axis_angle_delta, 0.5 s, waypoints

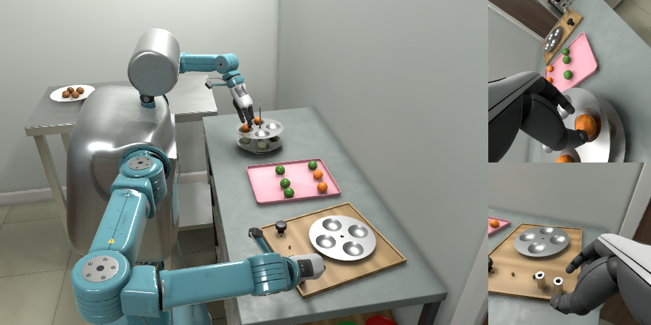R 430 -407 80, 0 62 -79, 100 0 0, 26, tips 15 18 124, 15 75 126, 6 43 75. L 429 286 107, 16 6 -98, -34 94 0, 21, tips 15 -21 125, 15 -68 125, 7 -45 64. Base. Camera 211 -1045 793, 13 83 -54, 99 -16 -2

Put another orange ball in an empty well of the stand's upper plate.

right gripper: 2.6; thumb: 0.0 0.0 0.0; index: 0.0 0.0 0.0; middle: 0.0 0.0 0.0
left position: 5.1 -6.3 1.8; rotation: -0.30 0.68 0.67 3.8; gripper: 3.2; thumb: 0.0 0.7 0.0; index: 0.0 -1.0 0.0; middle: 0.0 0.1 0.9
